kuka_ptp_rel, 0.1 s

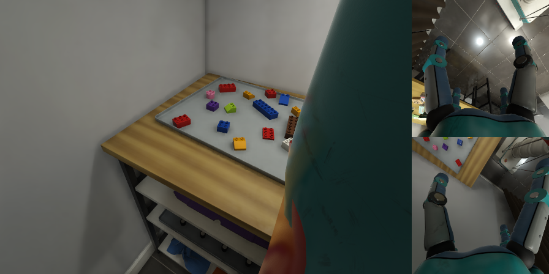R joints 136 73 -95 108 130 -99 -19, 345 -237 573, 8 -8 -99, 18 98 -7, 126, tips 0 -73 123, 96 0 108, 0 72 123, -96 0 108. L joints -55 49 41 137 -113 94 -88, 98 519 185, 0 0 -100, 0 -100 0, 126, tips 0 73 123, 73 0 123, 0 -73 123, -73 0 123. Torso joints 590. Base. Head -58 40. Camera 121 -72 374, 41 -65 -64, -85 -53 0

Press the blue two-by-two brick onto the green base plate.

R: PTP_REL {A1 -2.95, A2 -0.34, A3 2.11, A4 -0.04, A5 -1.66, A6 -0.03, A7 2.39}
L: PTP_REL {A1 -0.02, A2 0.02, A3 0.11, A4 0.04, A5 0.09, A6 0.06, A7 0.02}
